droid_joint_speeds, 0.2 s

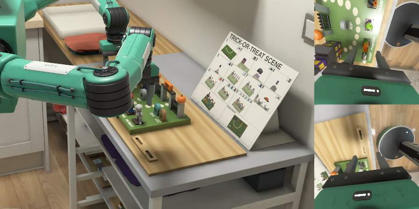R joints 101 42 -94 117 -82 89 -31, 498 -153 982, 0 0 -100, -97 -26 0, 60. L joints 105 51 -106 126 94 -80 -4, 460 204 933, 1 -1 -100, -98 -22 -1, 60. Torso joints 578. Base. Camera 294 -1576 1709, 16 88 -45, 99 -16 5

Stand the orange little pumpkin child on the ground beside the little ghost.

[0.00, 0.00, 0.00, 0.00, 0.00, 0.00, 0.00, 0.46, 0.24, -0.05, 0.33, 0.13, 0.45, -0.31, -0.83, 0.46, 0.000, 0.000, 0.000, 0.00]
